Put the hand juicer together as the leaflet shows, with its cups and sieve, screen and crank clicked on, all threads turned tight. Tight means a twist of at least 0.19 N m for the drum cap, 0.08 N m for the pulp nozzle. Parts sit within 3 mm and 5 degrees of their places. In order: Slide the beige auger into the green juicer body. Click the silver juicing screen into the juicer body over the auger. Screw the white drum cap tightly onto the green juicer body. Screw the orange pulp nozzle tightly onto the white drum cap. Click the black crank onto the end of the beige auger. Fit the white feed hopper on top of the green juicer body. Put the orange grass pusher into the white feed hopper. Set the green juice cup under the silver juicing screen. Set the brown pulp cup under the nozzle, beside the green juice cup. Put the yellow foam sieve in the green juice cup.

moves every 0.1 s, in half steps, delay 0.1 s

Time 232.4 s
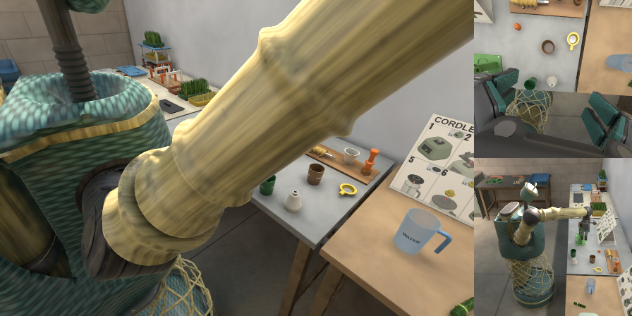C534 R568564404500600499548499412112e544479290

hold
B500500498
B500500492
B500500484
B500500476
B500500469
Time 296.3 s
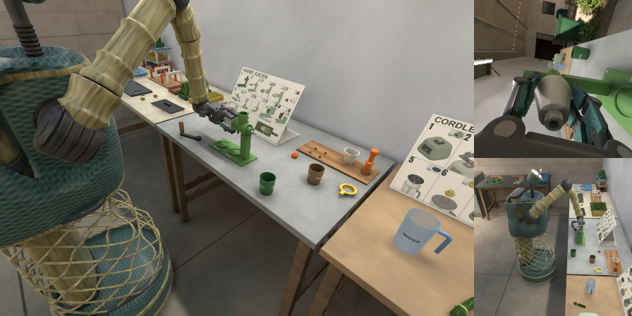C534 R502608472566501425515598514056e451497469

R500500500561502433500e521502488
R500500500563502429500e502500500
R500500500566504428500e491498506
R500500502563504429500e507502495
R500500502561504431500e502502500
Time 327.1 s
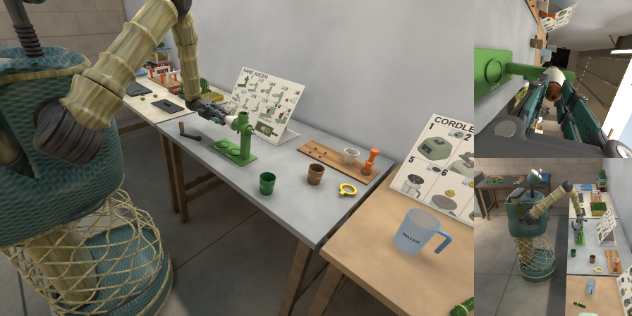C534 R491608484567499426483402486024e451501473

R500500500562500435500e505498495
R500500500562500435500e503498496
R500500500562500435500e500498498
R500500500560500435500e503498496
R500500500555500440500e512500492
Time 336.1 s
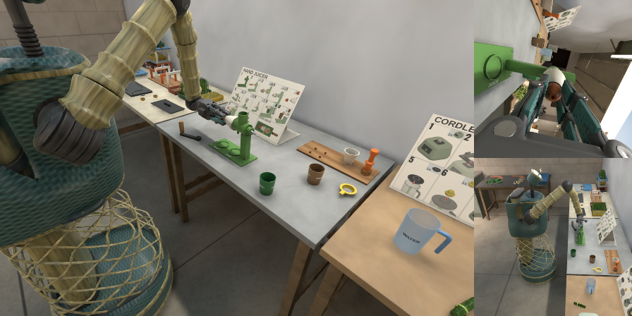C534 R492608483567500425494400495025e450501473

hold
hold
hold
hold
R500500500503500495500e511504496
R500500500508500489500e518506493
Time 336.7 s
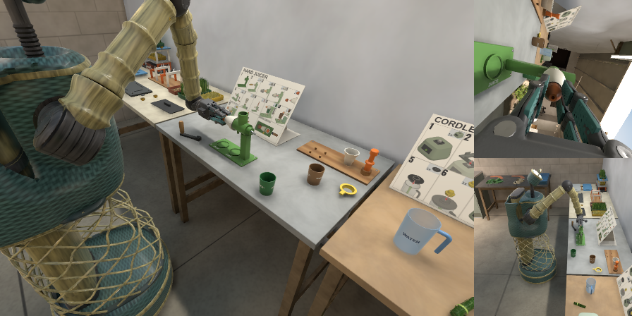C534 R492608483567500426494400495025e451501473

R500500500508500491500
hold
hold
R500500500500500498517
hold
hold
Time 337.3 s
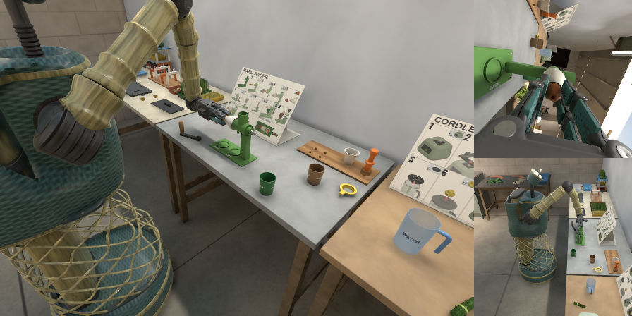C534 R492608483567499426491401492025e452502472

hold
hold
hold
hold
hold
R497500504
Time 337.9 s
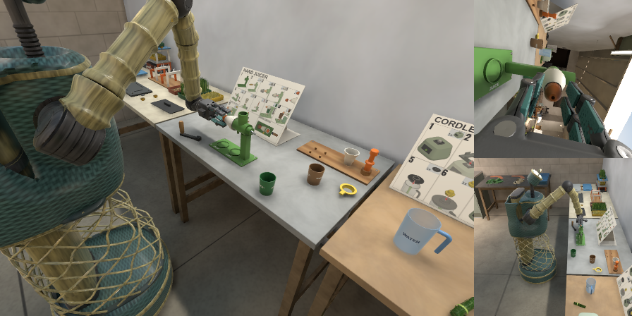C534 R492608483567499426490401492042e452502472

R485500515501500504500e500502502
R472502529502500511500e500502500
R470508529504498521500e513496488
R473514521505496534500e528490473
R479516512506494540500e539484459
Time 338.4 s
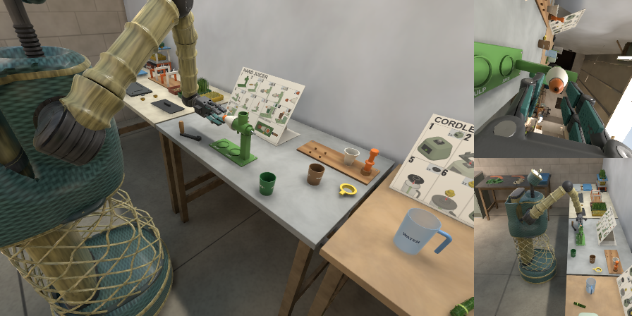C534 R486610489567509426502401490042e453501472

R482518507505492544500e547486448
R485516505507488544500e552488443
R487516505507486544500e555490442
R489516504507486544500e555494442
R489518504508484542500e555498440
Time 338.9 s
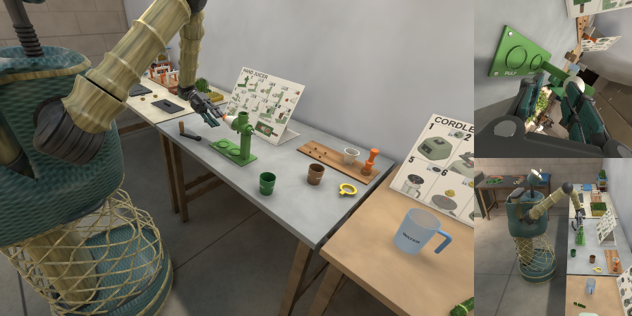C534 R482615491564540435543411487042e465498458

R491514504506482542500e556502436
R491514504506478542503e556506434
R493512505508476542500e557508430
R493510503506476542504e557512428
R495510503506472540500e557516428
